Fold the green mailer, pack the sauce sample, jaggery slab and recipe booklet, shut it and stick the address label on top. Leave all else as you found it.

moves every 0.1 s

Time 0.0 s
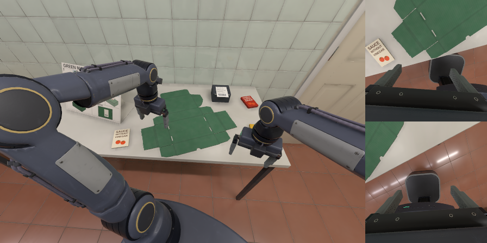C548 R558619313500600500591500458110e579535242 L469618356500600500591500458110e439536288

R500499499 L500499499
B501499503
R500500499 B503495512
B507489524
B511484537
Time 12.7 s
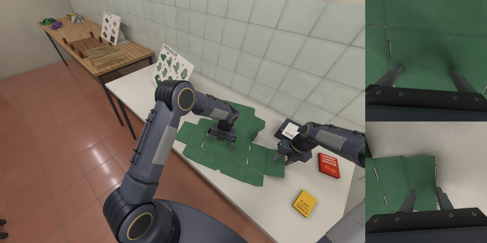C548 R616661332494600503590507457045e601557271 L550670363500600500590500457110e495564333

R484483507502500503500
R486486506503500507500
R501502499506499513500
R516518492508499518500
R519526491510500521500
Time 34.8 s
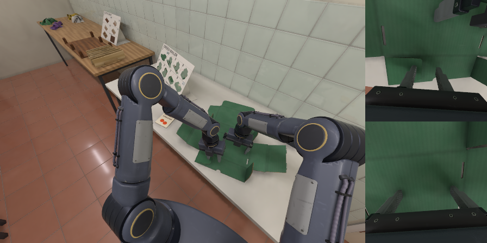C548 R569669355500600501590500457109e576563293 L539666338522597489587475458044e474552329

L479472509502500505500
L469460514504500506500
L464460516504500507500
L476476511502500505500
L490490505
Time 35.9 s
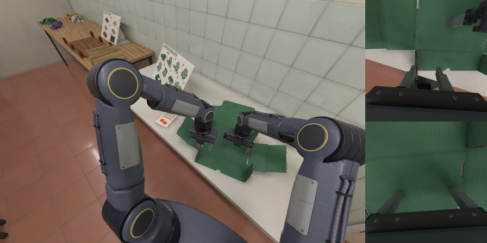C548 R569669355500600501590500457109e576563293 L526650344512599494589486457044e464544319

R499503497499501500477 L508496491501505500500
R499495497500499500500 L515492483502511500500
R501490498500490500500 L515494482503519501500
R504486501501480500500 L511498486504525501500
R506486503502474500500 L511502489504528501500
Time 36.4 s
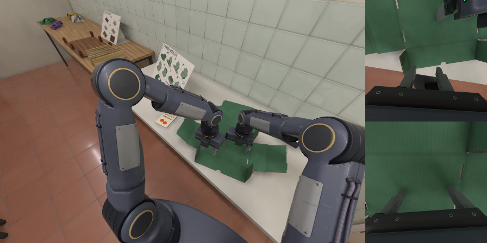C548 R569666354500600501595501470092e578562291 L531649338510599495577489437044e466544318

R506487503502472501500 L512503490504529501500
R505489502501472501500 L513504490504528502500
R506490503501473501500 L513505489504528502500
R507493503502474500500 L513505489504528501500
R507495503502473500500 L513505489503528501500
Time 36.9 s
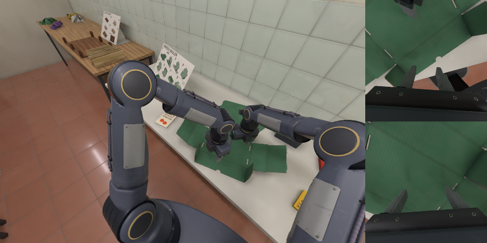C548 R573661356498600503598502519086e584562288 L537651333505600498535496407044e472546320

R507498501501473501500 L514504489503528501500
R508500501501473501500 L514505489504528501500
R508502502502473501500 L512505489504527501500
R508503502502472501500 L511505490504528501500
R509504502502473500500 L510505491504528501500
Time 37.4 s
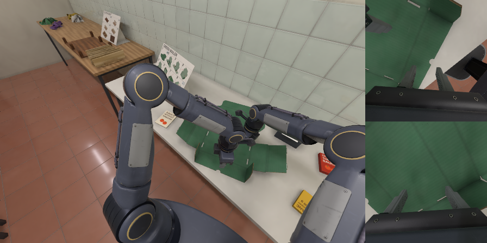C548 R577661357494600504578502563086e591565287 L544653328503600502486502401044e479549323

R509504501502473500500 L509507492504527501500e511509507
R509504502502472500500 L509518491504520501500e516511508
R509506501501474501500 L509527492503512500500
R506512501501484501500 L506521494502505500500
R502516500 L502509498
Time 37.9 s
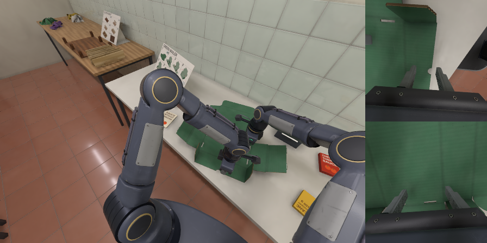C548 R581665358492600504544500590086e597570287 L549662324503600507456507410044e487554325

R499516499 L500512500
R499513499500500499500 L500521501
R499511498e503508504 L501520501
R499513497 L501513502
L502506504
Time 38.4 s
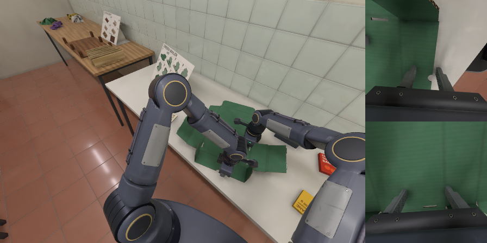C548 R581669359492600504543500590086e598573289 L549670325503600507457508410045e492557328

R499514497 L502502506
L503501508
L503500507
L502498505
L501496504
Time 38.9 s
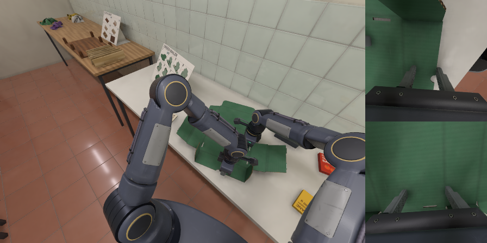C548 R582669359493600504543500590086e598574290 L550670327502600506456506410045e492559329

L501491504
L502487505
L502484506503500498500
L503480508504500497500
L505476511507500496500
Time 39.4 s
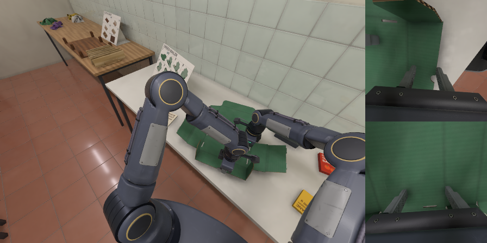C548 R582669359493600504544500590086e598574290 L551664328504600508457509410046e489556328

L506475512509500496500
L499493497511500496500
L493511484513500494500
L491520482516500492500e523488469
L494520487518500491500e530492466
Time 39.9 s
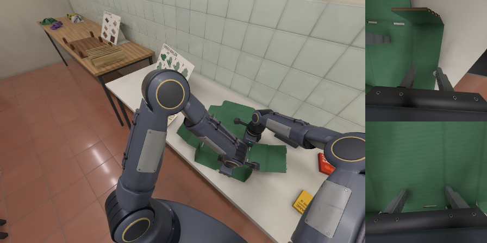C548 R582669359493600504544500590086e598573290 L550663326514595528459532415044e492548317

L498513494513500493500e525496474
L501505500507500496500e514499486
L503499507504500498500e505500497
L504497510503500499500
L504491510
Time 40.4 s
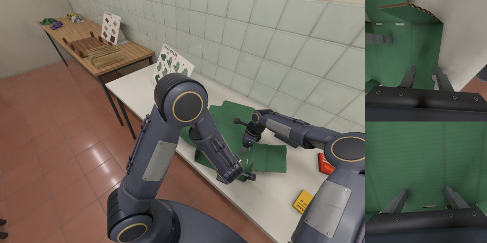C548 R582669359493600504544500590086e598573290 L550666327520589542461546420044e499547310

L503485507
L504481508
L505481511499500500500
L506487515490500502500
L507494517480500504500
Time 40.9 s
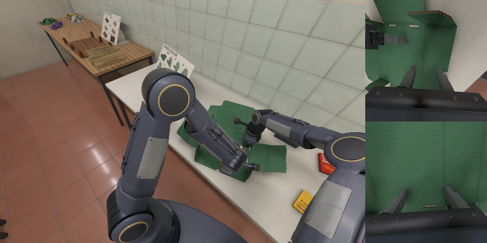C548 R582669359493600504544500590086e598574290 L553659332519591538461542418044e491546313

L507500517474501506500
L507502513475502506500
L504501507483502504500
hold
hold
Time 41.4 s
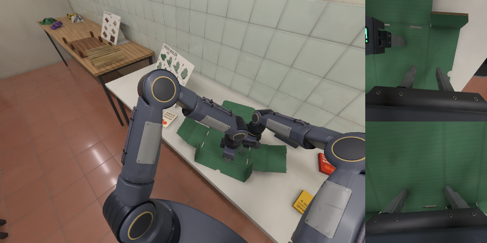C548 R582669359493600504544500590086e598573289 L555659337512599506457510410044e484556329

hold
hold
hold
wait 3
L492492483500500505500
R500513496 L485488468500500509500
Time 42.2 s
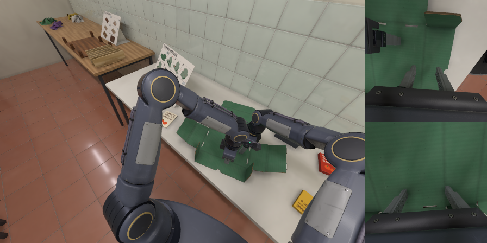C548 R582669359493600504544500590086e598573289 L553657333508600506457509410044e485555328

L485502466501500507500
L488523474
L494534486501500501500
L499531496
L501521501
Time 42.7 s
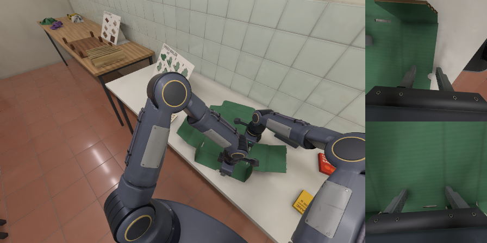C548 R582669359492600504544500590086e598573289 L549668325503600507457508410044e491555325

L501513503
L502505504
L502502506
L503502508
L504501509
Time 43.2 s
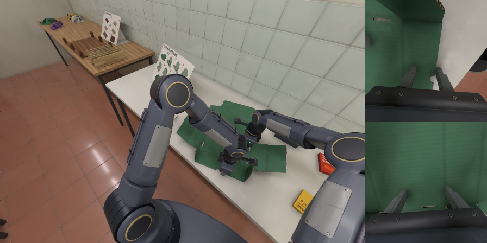C548 R582669359492600504544500590086e598574290 L550670327503600506457507410045e493557327

L503499506
L502496505
L502492505
L502487505
L503484506503500498500e491494498
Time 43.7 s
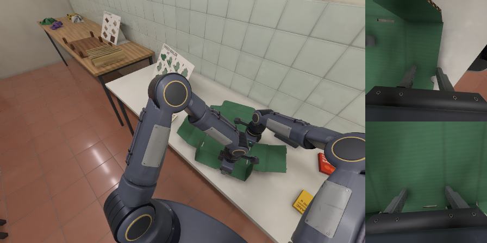C548 R582669359492600504544500590086e598574290 L551667327503600506457507410046e492556327

L504481508504500497500
L506477512507500496500
L506476513510500495500
L501491502513499494500
L493510484513500494500
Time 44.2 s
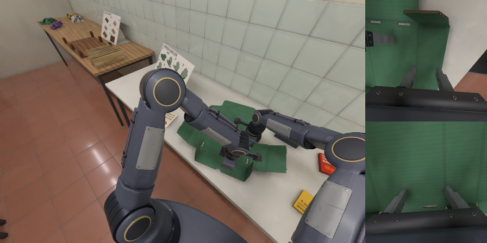C548 R582669359492600504544500590086e598573289 L551660329510597520458523412044e488550321

L491520481516500493500
L494519488518500492500
L498513494514500493500
L501505499508500495500
L503500506
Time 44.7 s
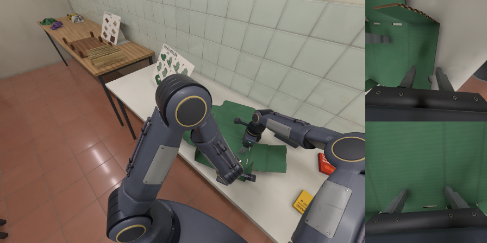C548 R582669359492600504544500590086e598574290 L550667325520589541461545420045e500546306

L504497511502500499500
L505491511
L504484510
L506479513
L508480517501499499500
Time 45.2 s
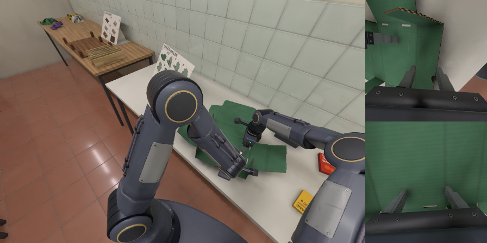C548 R582669359492600504544500590085e598574290 L552660329520589541461545420044e496545307

R499514496 L510487521492499501500
L508494518481500504500
L507498517474501505500
L506501513475502505500
L504501507483502503500
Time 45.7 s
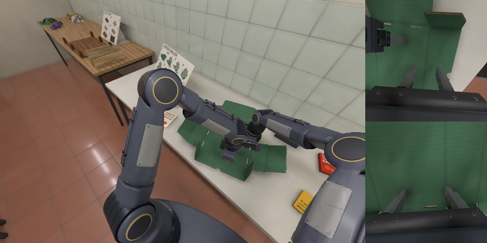C548 R582669359493600504544500590085e598573289 L555659338513599508458513410044e486553325

L502500501
hold
L500500499500500500500
L500500500
hold
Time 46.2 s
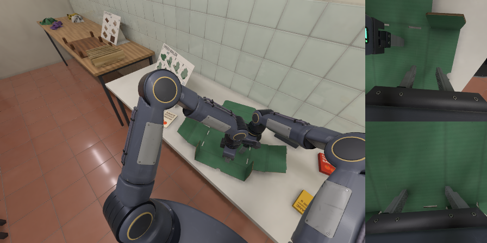C548 R582669359493600504544500590085e598573289 L556659338512599505458510410044e485555328

L500500497
L498501480500500498500
L496502461500500497500
L495502451500501496500
L497502450500501496500
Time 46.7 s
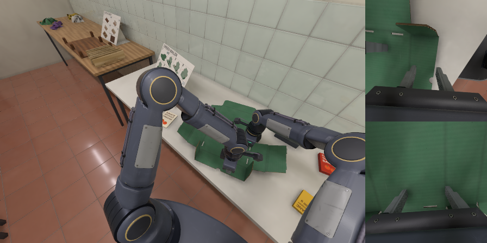C548 R582669359493600504544500590085e598573290 L554660322517598506457512410044e486551323

L505502453499500495500
L516502456499500494500
L530501464498501493500
L536500474497501494500e522508498
L527500490497500496500
